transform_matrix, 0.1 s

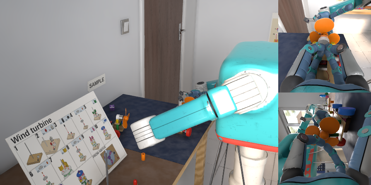R 323 -230 84, 0 100 -3, -70 -2 -71, 0, tips 0 -8 111, 95 0 109, 0 6 111, -95 0 109. L 323 -136 85, 1 -99 -12, -71 -9 70, 2, tips 0 8 123, 7 0 122, 0 -8 124, -6 0 124. Base. Camera -31 1108 689, 41 -84 -37, -90 -43 -1
right matrix: 0.713 -0.701 -0.003 0.323 -0.017 -0.022 1.000 -0.230 -0.701 -0.713 -0.028 0.084; gripper: 0.000; thumb: 0.000 -0.008 0.111; index: 0.095 0.000 0.109; middle: 0.000 0.006 0.111; ring: -0.095 0.000 0.109
left matrix: 0.709 -0.705 0.006 0.323 -0.083 -0.092 -0.992 -0.136 0.700 0.703 -0.124 0.085; gripper: 0.002; thumb: 0.000 0.008 0.123; index: 0.007 0.000 0.122; middle: 0.000 -0.008 0.124; ring: -0.006 0.000 0.124
base: 0.000 0.000 0.000

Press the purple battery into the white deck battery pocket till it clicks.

right matrix: 0.714 -0.700 -0.002 0.323 -0.018 -0.021 1.000 -0.229 -0.700 -0.713 -0.027 0.084; gripper: 0.001; thumb: 0.000 -0.003 0.111; index: 0.096 0.000 0.109; middle: 0.000 0.003 0.111; ring: -0.095 0.000 0.110
left matrix: 0.709 -0.705 0.006 0.323 -0.084 -0.092 -0.992 -0.136 0.700 0.703 -0.124 0.084; gripper: 0.001; thumb: 0.000 0.006 0.121; index: 0.003 0.000 0.120; middle: 0.000 -0.003 0.121; ring: 0.001 0.000 0.120
